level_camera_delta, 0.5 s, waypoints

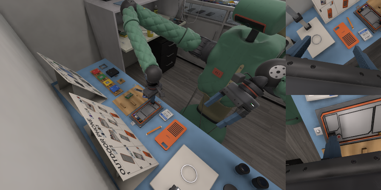R 36 622 498, 0 100 0, -73 0 -68, 0. L 251 416 264, -65 73 -19, 6 30 95, 110. Base. Camera 1483, -3 75 66, 100 4 0

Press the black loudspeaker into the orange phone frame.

R500502500500500500504 L500500500500500500500
